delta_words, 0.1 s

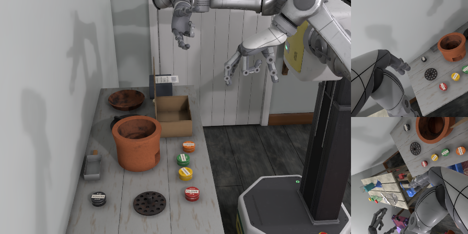R 38 415 1243, 38 -14 -92, -28 93 -25, 104, tips 9 -10 133, 26 112 135, 7 113 135, -11 43 71. L 195 460 948, 0 100 0, 100 0 5, 104, tips 9 10 133, 26 -112 135, 7 -113 135, -11 -44 72. Base. Camera 912, -1 52 85, 100 2 0

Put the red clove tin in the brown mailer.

R left 60 up 49 away 32 tipnear 18 cw 12 tipright 37t500500500m500500500r500500500 L up 1t500500500i500500500r500500501 B500500500
